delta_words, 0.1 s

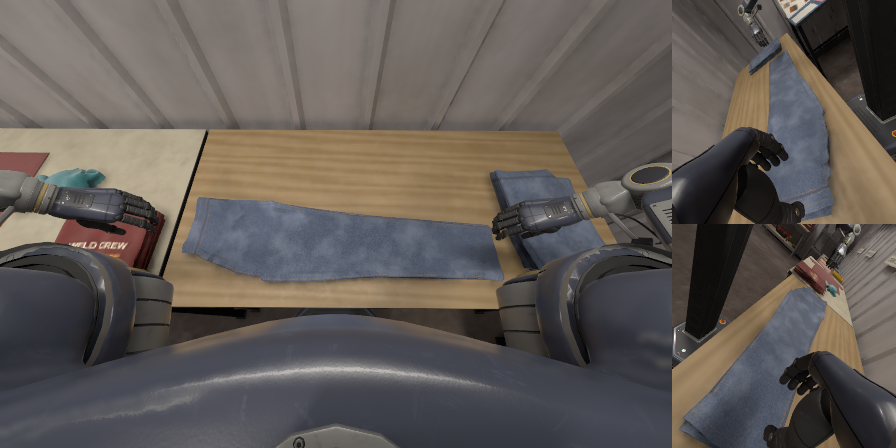R 469 554 215, 0 100 0, -100 0 1, 55, tips 15 12 124, 21 82 125, 4 82 125, -13 82 122, -28 84 110. L -480 494 207, 0 100 0, -99 0 -16, 55, tips 15 -12 125, 21 -81 125, 4 -82 125, -12 -82 121, -28 -84 109. Base. Head 0 66. Camera 1537, 0 91 41, 100 0 0

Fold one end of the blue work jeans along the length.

R right 1 down 9 away 1 close 1t500500500i500500500r500500500l500500500 L right 0 tipaway 0 open 1t500500500i500500500r500500500l500500500 B500500500
